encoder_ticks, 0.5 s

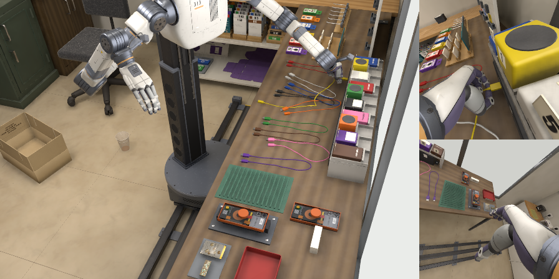R joints -14 59 57 126 75 -102 9, 359 -478 372, 0 0 -100, 100 0 0, 96, tips 15 -12 123, 21 106 124, 4 106 125, -13 107 122, -28 104 102. L joints 19 44 -32 83 10 -99 146, 487 507 18, 29 18 -94, 53 -85 0, 0, tips 17 -40 105, 20 -51 108, 7 -44 64, -10 -41 58, -21 -40 52. Torso joints 789. Base. Camera 1426 -1067 1237, -59 46 -66, 66 75 -6
1883,2718,2692,3482,2903,893,2152,96,15,-12,123,21,106,124,4,106,125,-13,107,122,-28,104,102,2267,2546,1688,2990,2160,917,3705,0,17,-40,105,20,-51,108,7,-44,64,-10,-41,58,-21,-40,52,789,0,0,2048

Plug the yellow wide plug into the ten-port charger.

1883,2718,2691,3482,2902,894,2151,96,15,-12,123,21,106,124,4,106,125,-13,107,122,-28,104,102,2265,2552,1693,3008,2162,904,3703,14,18,-27,107,17,-67,108,7,-43,74,-10,-40,66,-21,-39,60,789,0,0,2048
